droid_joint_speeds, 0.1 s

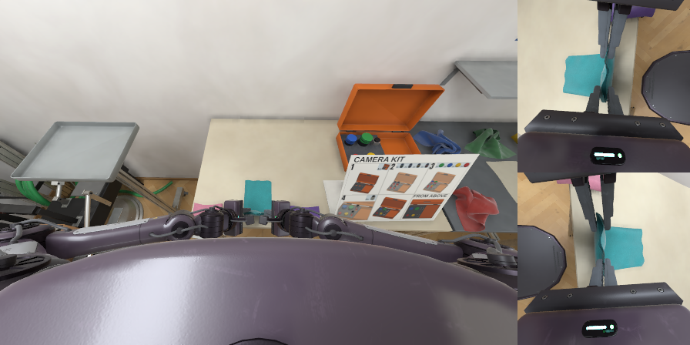R joints 14 52 -74 125 -7 -48 -3, 313 -34 73, 40 40 -82, 90 -1 43, 2. L joints 24 55 -84 125 -7 -45 2, 314 44 73, 40 -42 -82, -90 0 -44, 13. Torso joints 834. Base. Head 0 60. Camera 120 0 727, 50 0 -87, 0 -100 0

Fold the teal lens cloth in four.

[0.34, -0.24, 0.55, -0.15, -1.85, 0.21, 1.50, 0.97, 0.29, -0.17, 0.50, -0.11, -1.56, 0.27, 1.28, 0.90, 0.000, 0.000, 0.000, 0.00, 0.00, 0.00]
